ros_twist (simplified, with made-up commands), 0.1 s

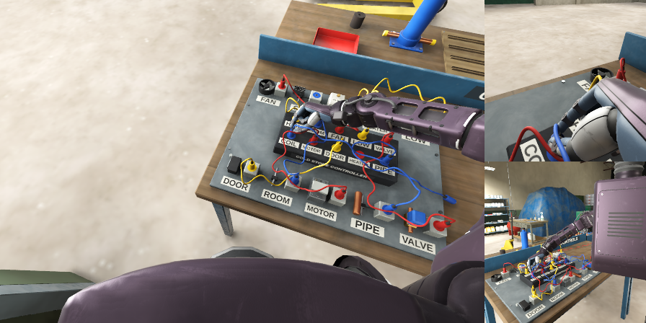R 504 -156 89, -22 58 -78, 93 37 1, 0, tips 13 29 104, 14 48 105, 6 36 57, -8 35 49, -18 34 45. Base. Head 0 62. Camera 116 -3 612, 47 0 -88, 0 -100 0

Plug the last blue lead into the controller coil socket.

twist: {linear: {x: 0.000, y: 0.000, z: 0.000}, angular: {x: 0.00, y: 0.00, z: 0.00}}
gripper: {position: 0.017}
thumb: {thumb_x: 0.003, thumb_y: -0.010, thumb_z: -0.002}
index: {index_x: 0.000, index_y: 0.000, index_z: 0.000}
middle: {middle_x: -0.005, middle_y: 0.002, middle_z: 0.013}
ring: {ring_x: 0.000, ring_y: 0.003, ring_z: -0.010}
little: {little_x: 0.000, little_y: 0.000, little_z: 0.000}
cmd_vel: {linear: {x: 0.000, y: 0.000}, angular: {z: 0.00}}
head: {pan: 0.00, tilt: 0.00}
